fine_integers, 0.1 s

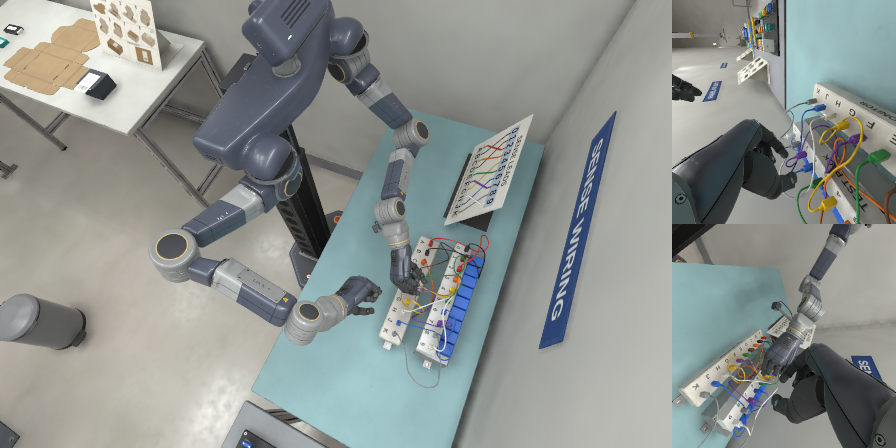R 402 -374 309, 57 10 -81, -17 98 0, 9, tips 15 30 124, 15 65 125, 6 43 74, -10 40 66, -21 39 60. L 491 -248 181, 79 -7 -60, 12 99 5, 12, tips 15 -27 125, 15 -65 125, 6 -43 74, -10 -40 66, -21 -39 59. Base. Camera 514 -567 1222, -28 35 -89, 90 43 -12
40195,-37418,30880,-2209,25146,639,939,1526,2953,12395,1515,6457,12538,587,4327,7434,-1012,3975,6643,-2147,3903,5952,49060,-24835,18050,1568,22146,-125,1179,1462,-2750,12467,1518,-6541,12538,614,-4316,7425,-981,-3985,6636,-2104,-3911,5947,0,0,0

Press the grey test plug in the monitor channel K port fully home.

40205,-37411,30864,-2213,25148,636,958,1540,2948,12393,1491,6507,12570,573,4334,7451,-1014,3978,6658,-2097,3903,6013,46037,-28607,17007,2082,22208,-418,1128,1451,-2741,12464,1516,-6553,12564,603,-4318,7437,-985,-3992,6632,-2078,-3903,5953,0,-2,-2
